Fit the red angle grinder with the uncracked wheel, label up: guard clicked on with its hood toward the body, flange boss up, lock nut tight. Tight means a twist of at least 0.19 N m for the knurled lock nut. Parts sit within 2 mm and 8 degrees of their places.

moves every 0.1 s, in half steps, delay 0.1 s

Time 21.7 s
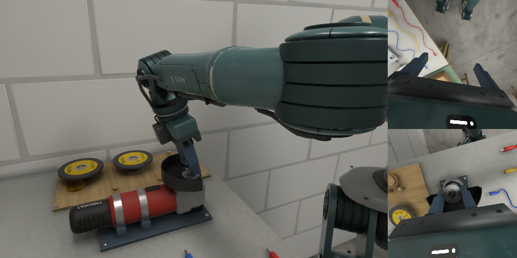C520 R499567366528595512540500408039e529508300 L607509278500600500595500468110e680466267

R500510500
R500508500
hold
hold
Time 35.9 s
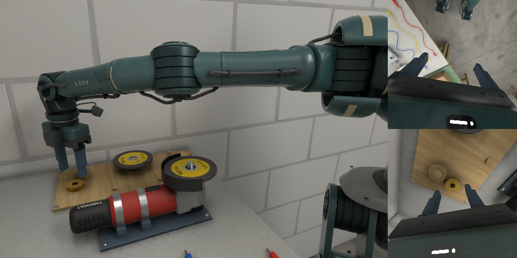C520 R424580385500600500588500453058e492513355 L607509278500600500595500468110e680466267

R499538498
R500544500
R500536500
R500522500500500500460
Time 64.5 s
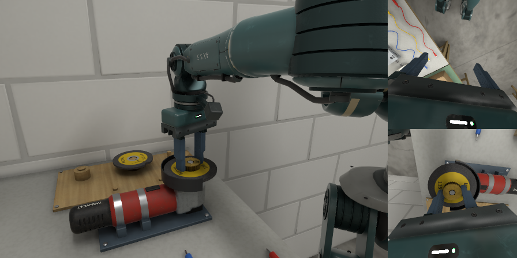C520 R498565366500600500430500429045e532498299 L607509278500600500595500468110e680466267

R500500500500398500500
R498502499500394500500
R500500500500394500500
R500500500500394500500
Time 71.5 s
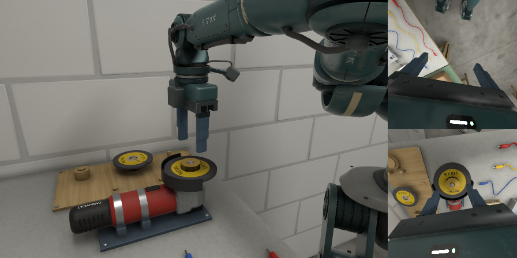C520 R500550366500600500552500414064e536487300 L607509278500600500595500468110e680466267

R548432499
R540454498
R527474499
R512490501
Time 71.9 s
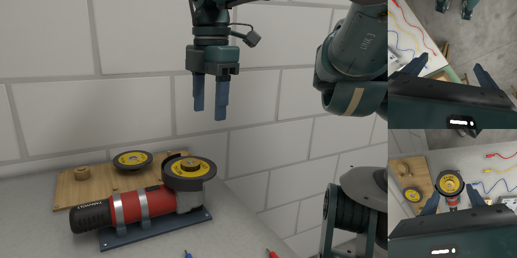C520 R508535365499600500552500414064e544480299 L608509278500600500595500468110e680466267

hold
R500500500
hold
hold
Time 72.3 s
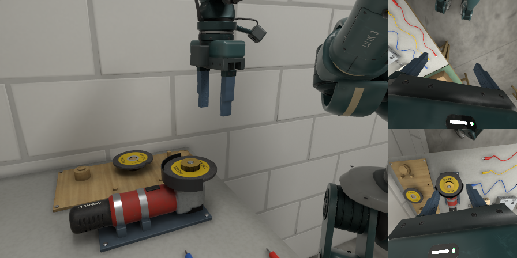C520 R510534365500600500552500414064e545480299 L607509278500600500595500468110e680466267

hold
hold
hold
hold
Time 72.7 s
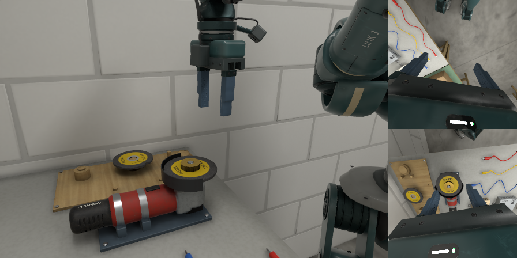C520 R510534365500600500552500414064e545480299 L607509278500600500595500468110e680466267

hold
hold
hold
hold
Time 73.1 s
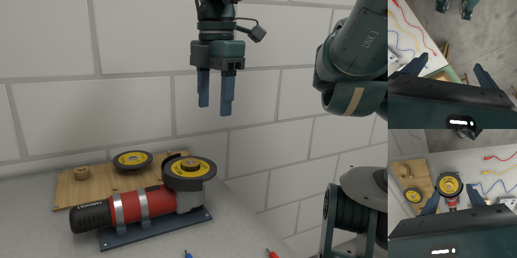C520 R510534365500600500552500414064e545480299 L607509278500600500595500468110e680466267

done
